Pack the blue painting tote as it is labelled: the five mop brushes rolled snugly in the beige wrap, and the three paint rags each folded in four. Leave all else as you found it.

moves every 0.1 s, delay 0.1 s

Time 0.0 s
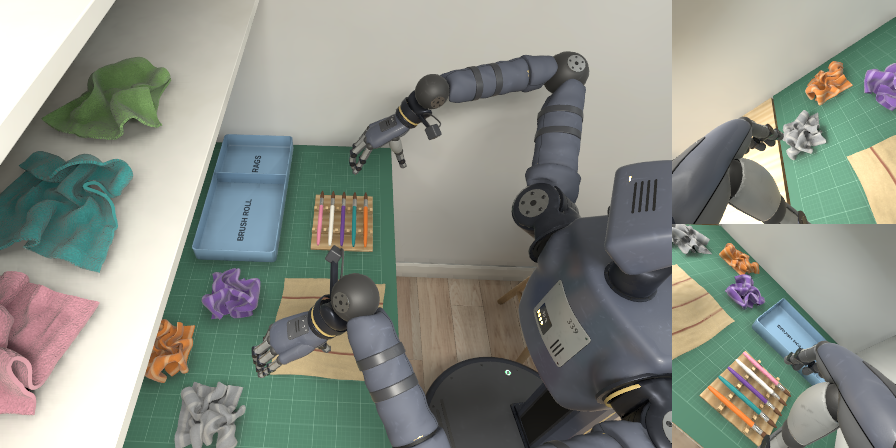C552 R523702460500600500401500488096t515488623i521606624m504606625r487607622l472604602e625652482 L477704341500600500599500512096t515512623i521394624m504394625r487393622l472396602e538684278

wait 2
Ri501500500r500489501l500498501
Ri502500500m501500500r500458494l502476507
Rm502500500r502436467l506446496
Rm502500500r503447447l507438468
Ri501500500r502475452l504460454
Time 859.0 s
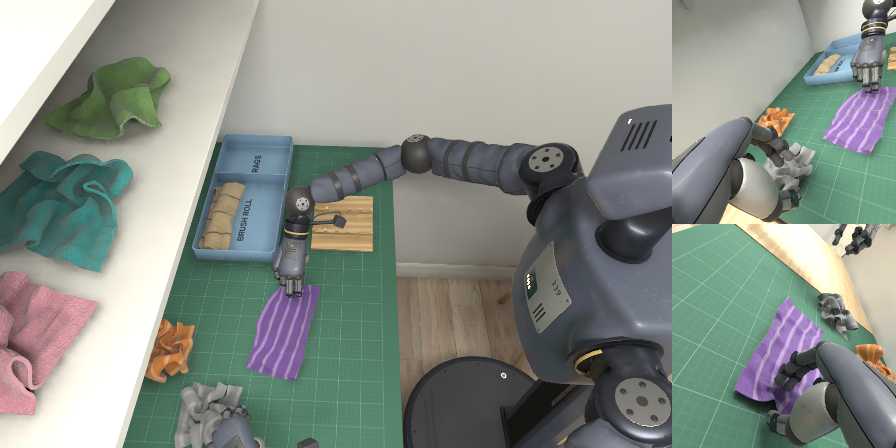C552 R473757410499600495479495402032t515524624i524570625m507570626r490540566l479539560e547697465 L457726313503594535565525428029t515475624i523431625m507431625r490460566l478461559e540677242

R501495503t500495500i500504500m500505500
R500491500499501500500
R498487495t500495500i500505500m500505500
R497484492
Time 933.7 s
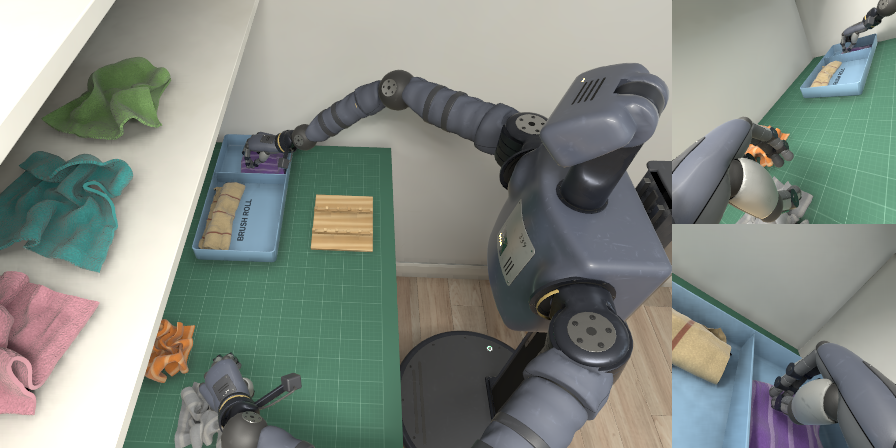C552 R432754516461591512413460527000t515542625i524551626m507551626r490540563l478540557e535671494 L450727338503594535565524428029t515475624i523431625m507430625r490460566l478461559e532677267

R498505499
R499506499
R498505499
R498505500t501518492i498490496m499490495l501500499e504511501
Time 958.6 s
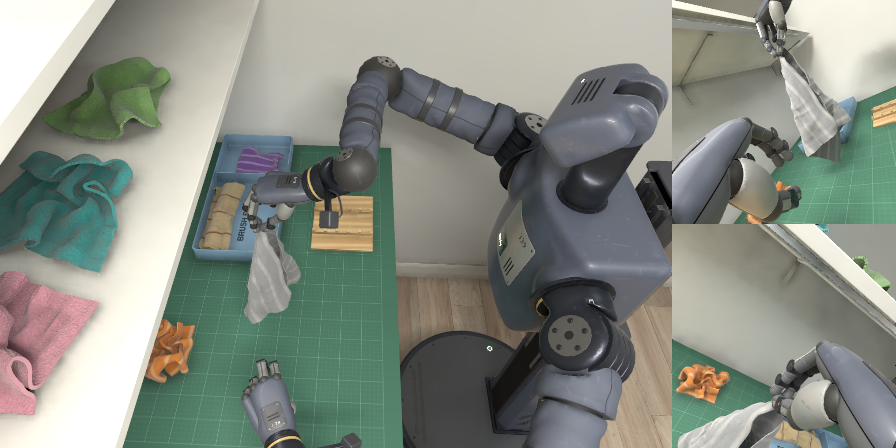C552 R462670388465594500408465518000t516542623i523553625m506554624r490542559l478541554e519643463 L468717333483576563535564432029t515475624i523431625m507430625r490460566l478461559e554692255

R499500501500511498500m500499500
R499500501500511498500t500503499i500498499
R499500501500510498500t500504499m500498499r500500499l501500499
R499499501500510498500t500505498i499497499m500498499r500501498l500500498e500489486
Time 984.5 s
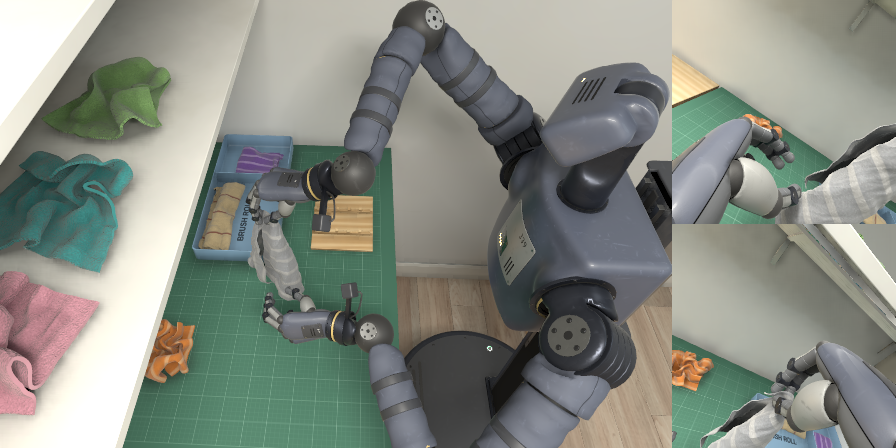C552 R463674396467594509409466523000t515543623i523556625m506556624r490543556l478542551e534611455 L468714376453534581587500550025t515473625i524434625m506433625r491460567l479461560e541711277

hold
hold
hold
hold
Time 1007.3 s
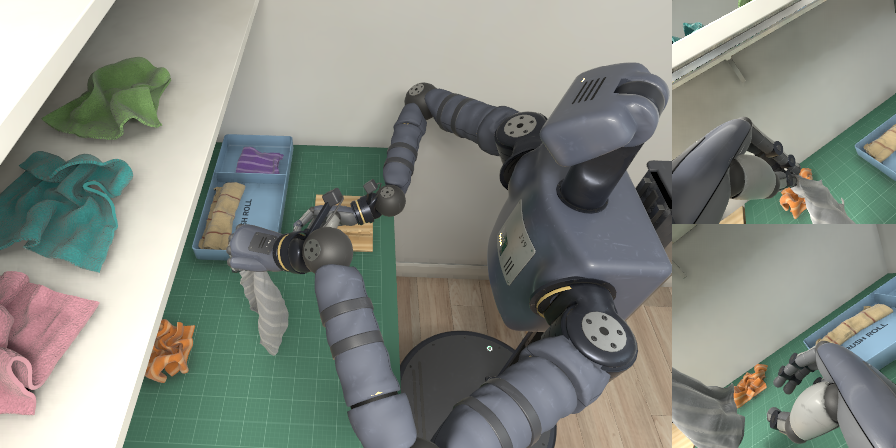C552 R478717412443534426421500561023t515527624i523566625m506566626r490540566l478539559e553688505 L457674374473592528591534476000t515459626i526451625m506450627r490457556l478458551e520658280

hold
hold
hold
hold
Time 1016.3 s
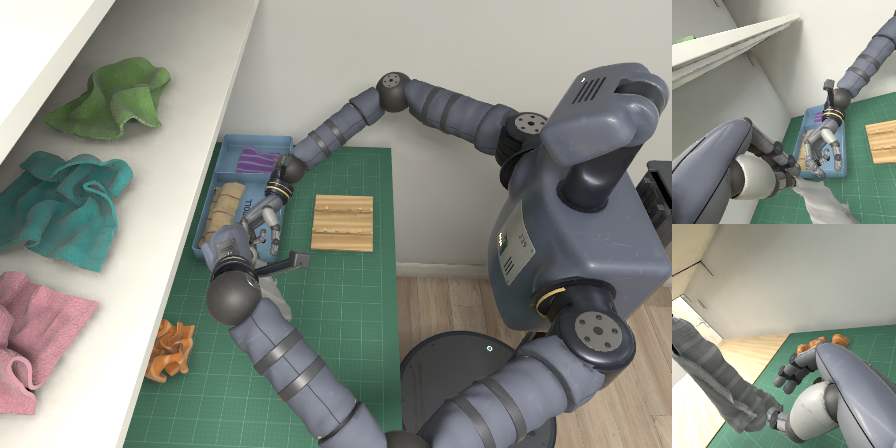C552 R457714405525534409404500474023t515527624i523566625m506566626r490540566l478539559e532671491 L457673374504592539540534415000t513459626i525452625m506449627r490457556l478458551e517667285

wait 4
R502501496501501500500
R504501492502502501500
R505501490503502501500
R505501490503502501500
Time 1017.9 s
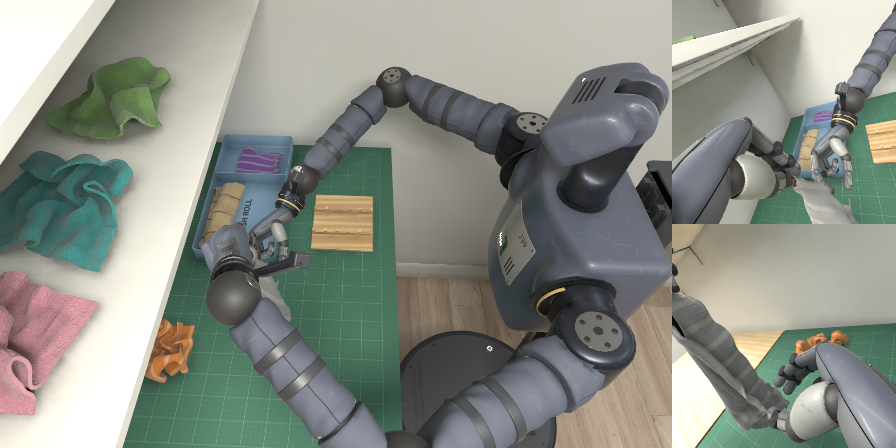C552 R461716395517544412402500481022t515528624i523566625m506565626r490540566l478539559e532668491 L457673374504592539540534415000t513459626i525452625m506449627r490457556l478458551e517667285

R502502492
R502503493
R502503493
R501503494
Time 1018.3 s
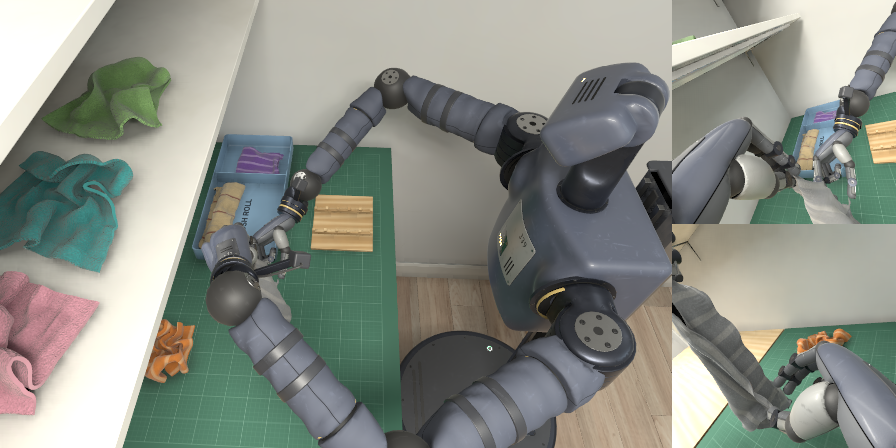C552 R462717391516545412402500482022t515528624i523566625m506565626r490540566l478539559e531668490 L457673374504592539540534415000t513459626i525452625m506449627r490457556l478458551e517667285

R501503494
R502503494
R502503493i500499500
R501503493
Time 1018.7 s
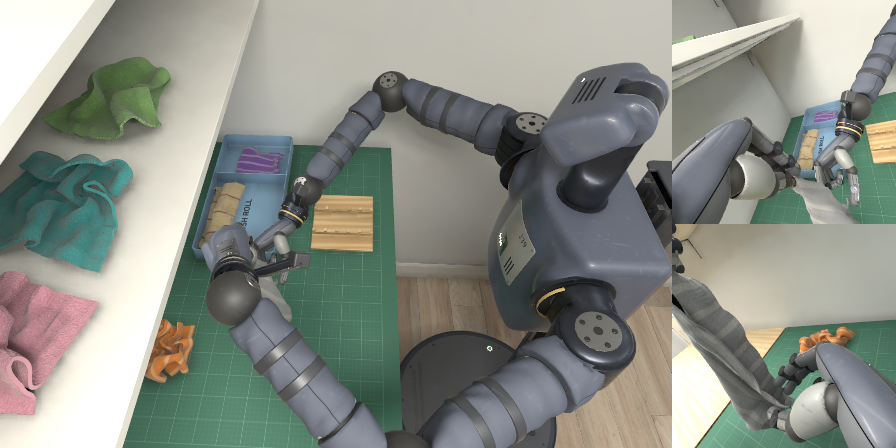C552 R462719388516545412402500482022t515528624i523566625m506565626r490540566l478539559e530669488 L457673374504592539540534415000t513459626i525452625m506449627r490457556l478458551e517667285

R501503494
R501503494
R501502496
hold
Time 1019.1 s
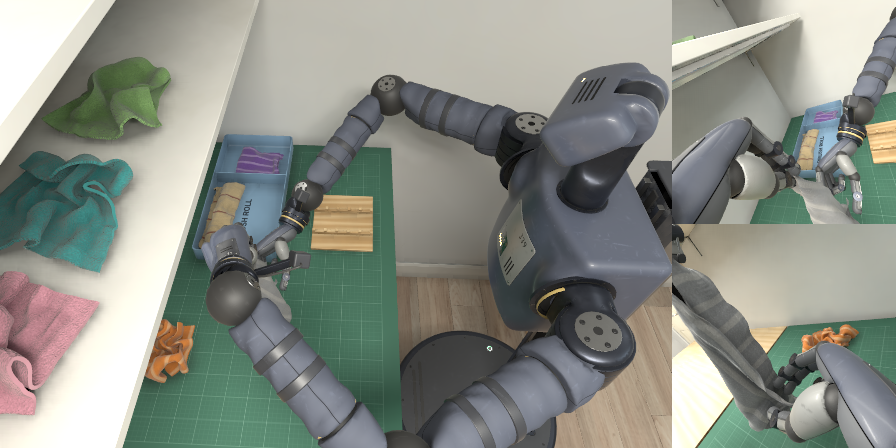C552 R463720386516545412402500482021t515528624i523565625m506565626r490540566l478539559e529671487 L457673374504592539540534415000t513459626i525452625m506449627r490457556l478458551e517667285

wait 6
Rt500501500i500499500m500498500
Rt500503500m500498500
R501500500t500501500
Rt500502500i500499500m500498500
Rt499500500m500499500
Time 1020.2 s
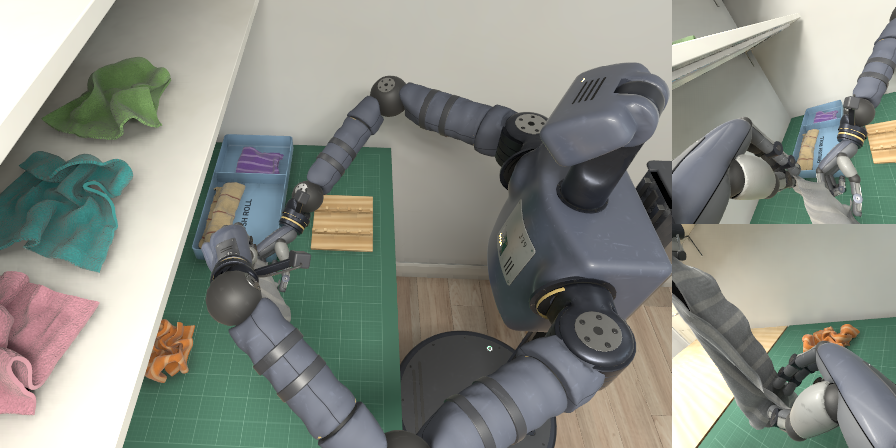C552 R463720385516545412402500482018t515530624i523564625m506563626r490540566l478539559e529671487 L457673374504592539540534415000t513459626i525452625m506449627r490457556l478458551e517667285

Rt500503499i500499500m500498499
Rt500501500m500499500
Rt500501500m500499500
R501501500t500505499i500498499m500497499r500500499l501500499
Rt501510497i500495499m500494498r500500497l501500497
R500500500t500502500i500497500m500499500r500500501l501500500
Rt500500501i500500501m501500500r500500501l500500501
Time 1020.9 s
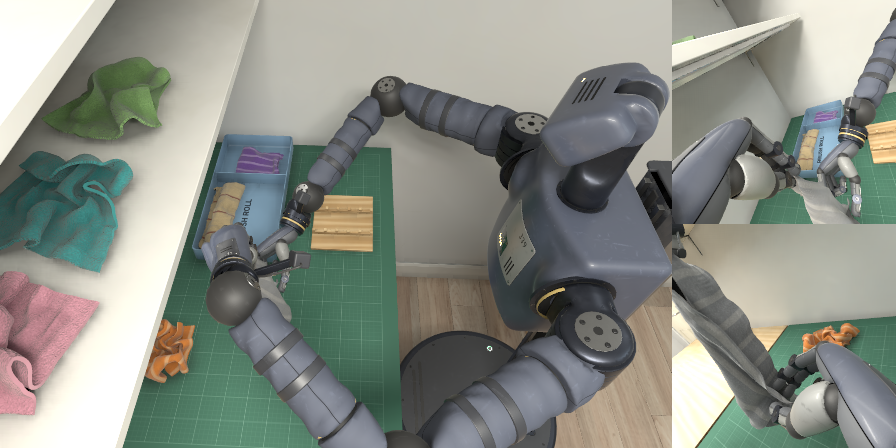C552 R463721385516545412402500482009t515536623i523561625m506559624r490540565l479539558e529671487 L457673374504592539540534415000t513459626i525452625m506449627r490457556l478458551e517667285

Rt500503500i500499500m500498500r500501499l500501499
Rt501509497i500496498m500495498r500500497l500500497
Rt500498501i501500500m500501501r500500499l501500500
R501500500t500497501i500501501m500502501r500500502l500499502
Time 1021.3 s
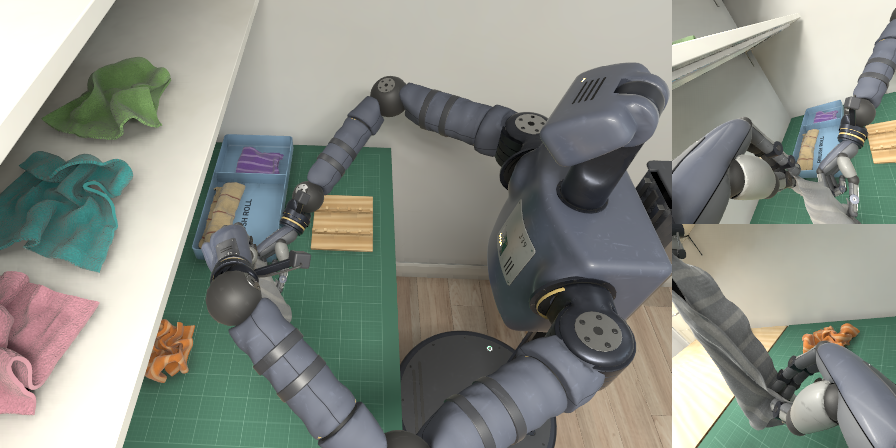C552 R463720385516545412402500482002t516540623i523559625m506556624r490541564l479540557e529671487 L457673374504592539540534415000t513459626i525452625m506449627r490457556l478458551e517667285

Rt500500501i500500501m500501500r500500501l500500501
Rt501509497i499495499m500495498r500500498l500501498
Rt500498501i500499500m500500501r500500499l500500499
Rt499499501i500499500m500501501r500500501l500500502
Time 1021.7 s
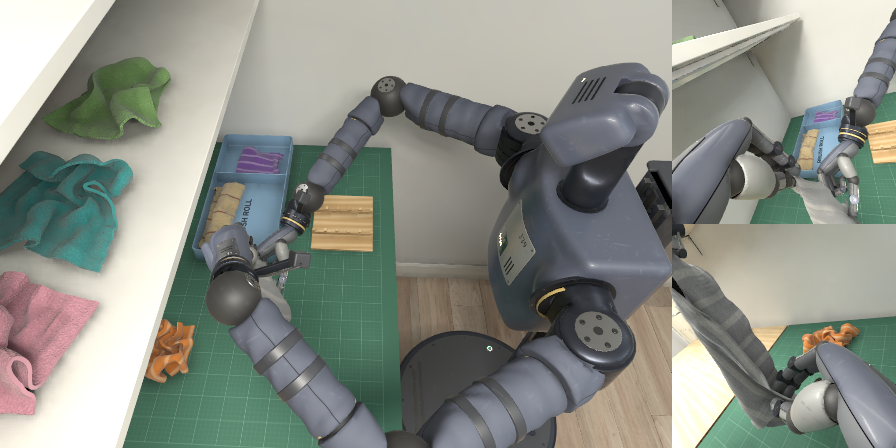C552 R463720385516545412402500482001t516541623i523558625m506556624r490540564l479539558e529671487 L457673374504592539540534415000t513459626i525452625m506449627r490457556l478458551e517667285

Rt500502500i500498500m500499500r500500501l500500501
Rt501510496i499495498m500495497r500500497l500501498
Rt501511496i499495498r500500497l501500497
Rr500500497l501501498
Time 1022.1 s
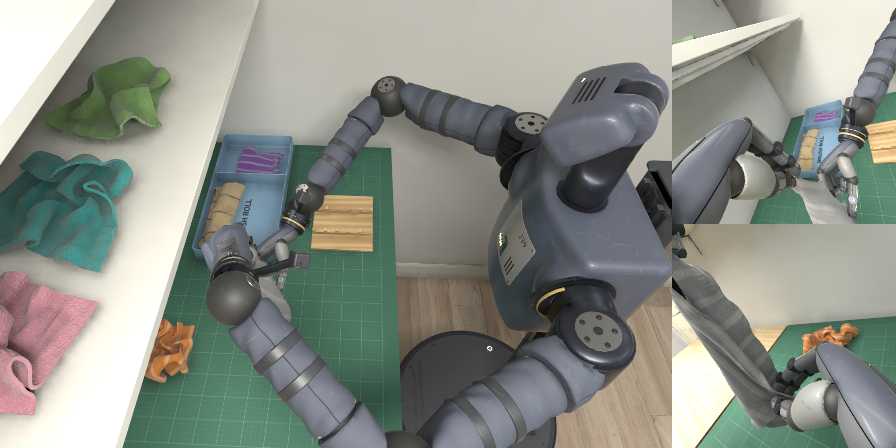C552 R463721385516545412402500482000t516542623i523555625m506555624r490540564l479540558e529671487 L457673374504592539540534415000t513459626i525452625m506449627r490457556l478458551e517667285

Rm499496499r500500497l501501498
Rl500500498
Rr500500497l500500498
Rr500501497l500500498
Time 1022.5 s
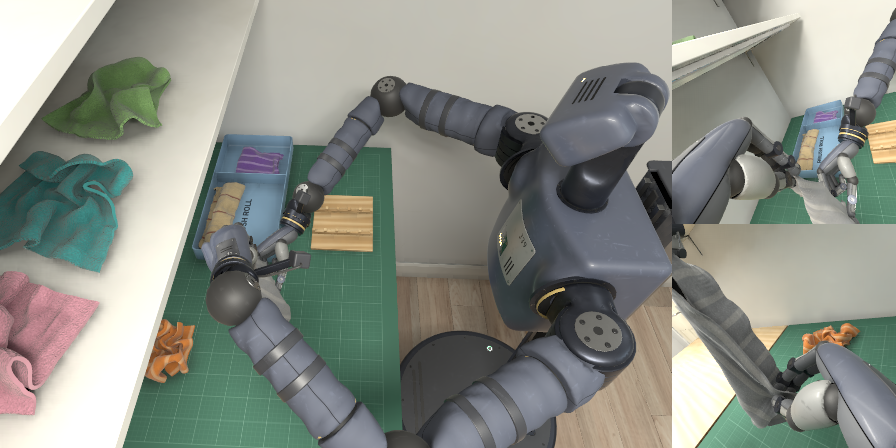C552 R463721385516545412402500482000t516543623i523555624m506554624r491540559l479540554e529671487 L457673374504592539540534415000t513459626i525452625m506449627r490457556l478458551e517667285

Rl500501498
Rl500501498
Rr499501499
Rl500501499
Rr499501499
Rr500501499
hold
Rr500501499
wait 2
R500494506504502503500 L501501498500494500500
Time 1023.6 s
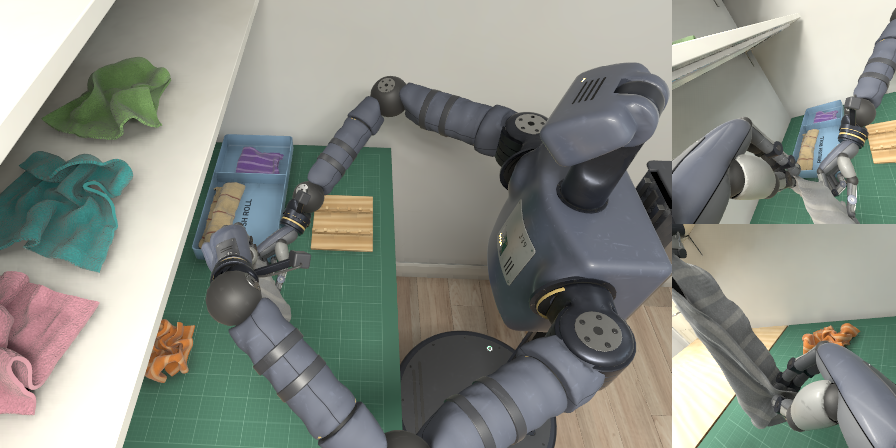C552 R463721385516545412402500482000t516543623i523555624m506554624r490543556l478542551e529671487 L457673374504592539540534415000t513459626i525452625m506449627r490457556l478458551e517667285

R500488512507503505500 L501502497500489500500
R501484515508503506500 L502501496500487500500e509493485
R501485515509503506500 L502501496500487500500
R500486515509503506500 L501501496500487500500
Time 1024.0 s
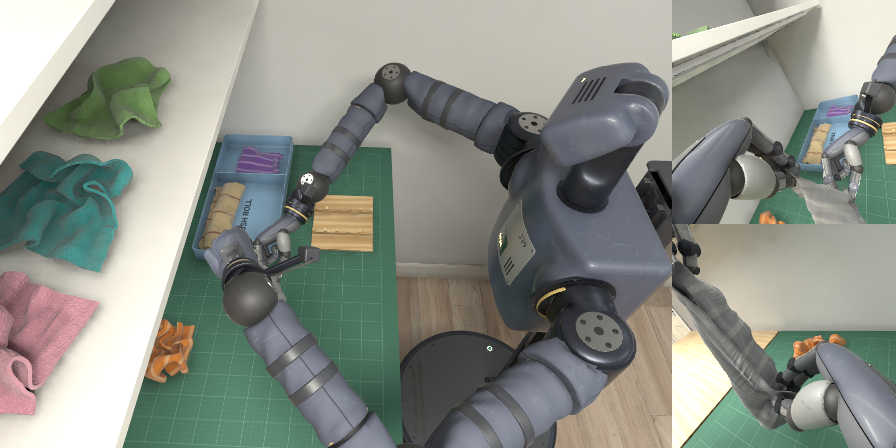C552 R463716391509555417401495486000t516543623i523555624m506554624r490543556l478542551e531664490 L457674372499592539553534422000t513459626i525452625m506449627r490457556l478458551e520666280

R499486514509503506500 L501502497500487500500
R499486514508503506500 L500502497500487500500
R500485514508503506500 L501503496500487500500
R500484513509504506500 L501504496500487500500
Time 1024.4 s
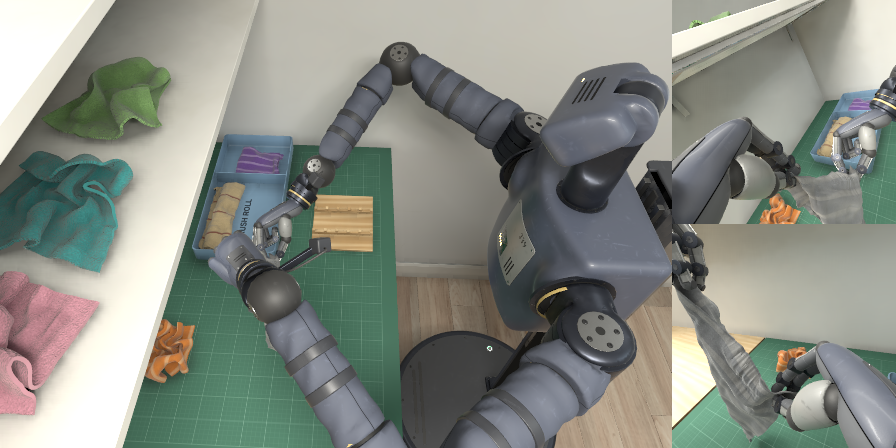C552 R463710397500565424401487489000t516543623i523555624m506554624r490543556l478542551e534652491 L457675371491592538567534434000t514459626i525452625m506449627r490457556l478458551e523664276

R499483512510504506500 L501505497500486500500
R499483510511505505500e507466493 L501506496501485500500
R499483510513506505500e507466490 L501508496501485500500
R499483509513507504500e507465487 L501508496501485500500
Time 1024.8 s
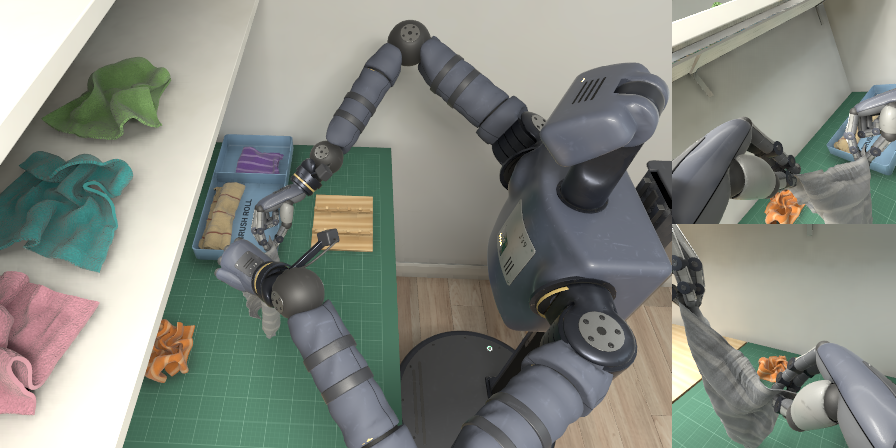C552 R462703403489575435402480494000t516543623i523555624m506554624r490543556l478542551e537639490 L457678369483592536579534450000t514459626i525452625m506450627r490457556l478458551e525662273

R499482508513507504500e507466485 L501509496500485499500
R499481507513506505500e507469485 L501510496500485499500
R499481508513506505500e507472485 L501510497501485500500
R498482508513507504500e507476486 L501510497501485500500
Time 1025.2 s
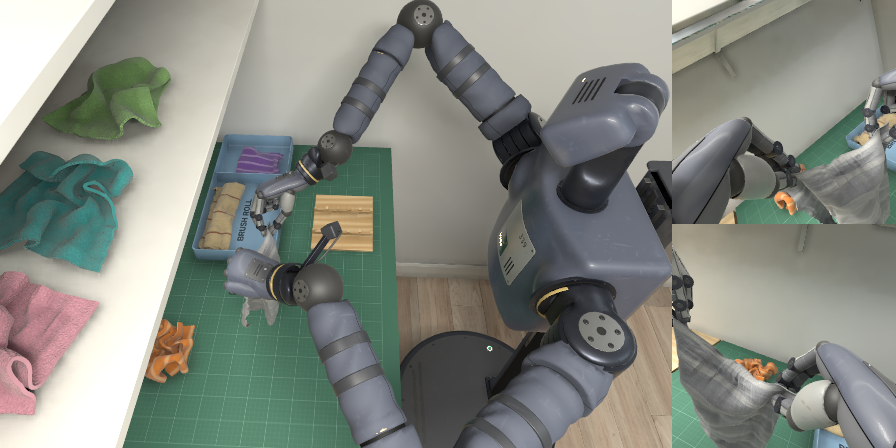C552 R461696407478585453403474499000t516543623i523555624m506554624r490543556l478542551e540625485 L457682367476592532589534469000t514459626i525452625m506450627r490457556l478458551e525663272

R498482507513507504500e507480487 L501509496501485499500
R498482508513507505500e506483488 L500509496501485499500e495500506
R499483508512506505500e505486490 L500509497500486500500
R500490504507504503500e503492494 L500505499500491500500
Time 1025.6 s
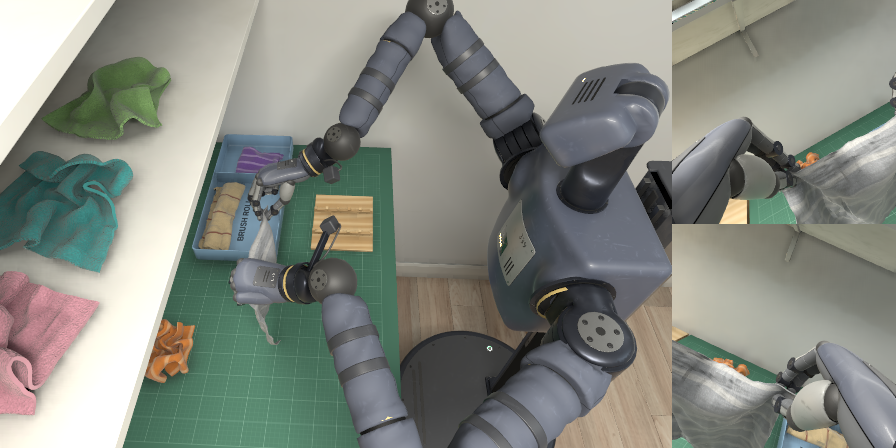C552 R460688412467591473406467504000t516543623i523555624m506554624r490543556l478542551e543616479 L457686365470591528594534490000t515459626i526452625m506450627r490457556l478458551e524664274

R500497501e500498497 L501502500
Re500500499
hold
hold
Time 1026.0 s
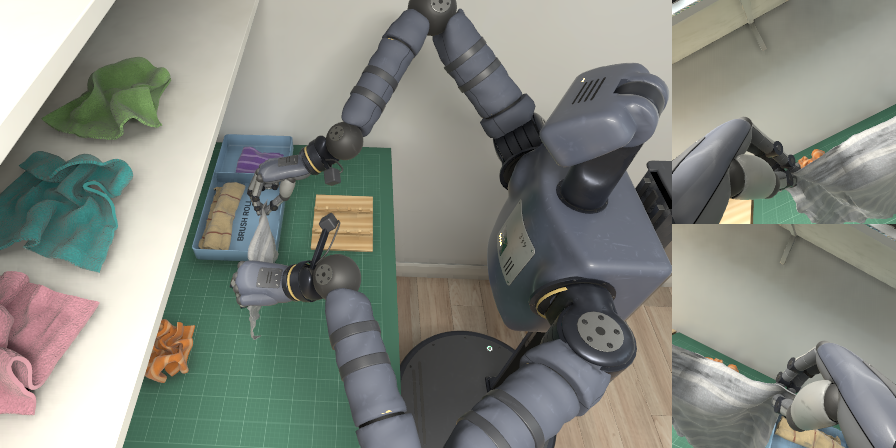C552 R460687412466591477406466505000t516543623i523555624m506554624r490543556l478542551e544614478 L457687365468591526594534495000t515459626i526452625m506451627r490457556l478458551e523665275

hold
hold
hold
hold
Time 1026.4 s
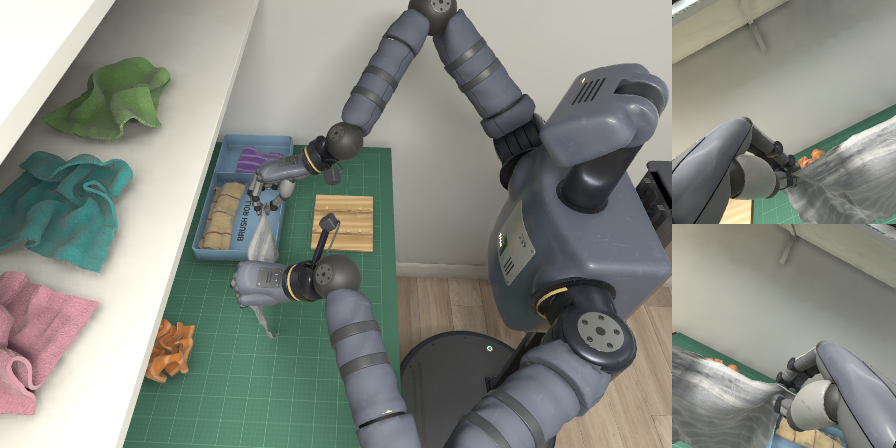C552 R460687412465591477406466505000t516543623i523555624m506554624r490543556l478542551e544614478 L457687365468591526594534495000t515459626i526452625m506451627r490457556l478458551e523665275

hold
hold
L500500500
hold
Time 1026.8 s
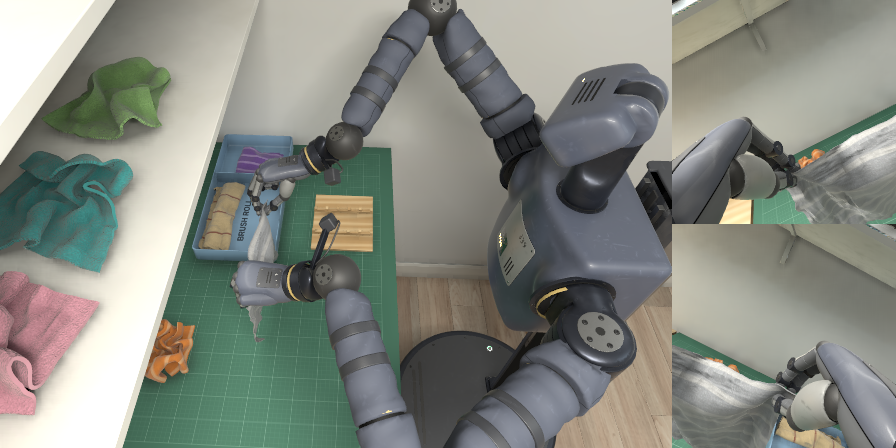C552 R460687412466591477406466505000t516543623i523555624m506554624r490543556l478542551e544614478 L457687365468591526594534495000t515459626i526452625m506451627r490457556l478458551e523665275

hold
hold
hold
hold
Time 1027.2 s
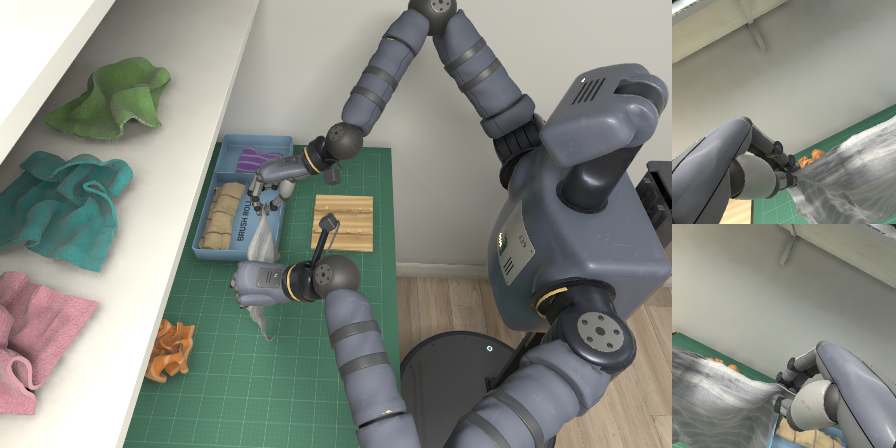C552 R460687412466591477406466505000t516543623i523555624m506554624r490543556l478542551e544614478 L457687365468591526594534495000t515459626i526452625m506451627r490457556l478458551e523665275

hold
hold
hold
hold
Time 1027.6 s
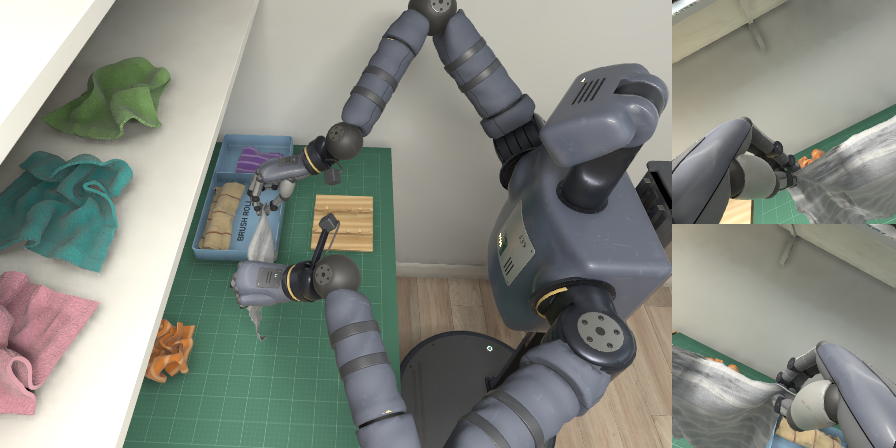C552 R460687412466591477406466505000t516543623i523555624m506554624r490543556l478542551e544614478 L457687365468591526594534495000t515459626i526452625m506451627r490457556l478458551e523665275

hold
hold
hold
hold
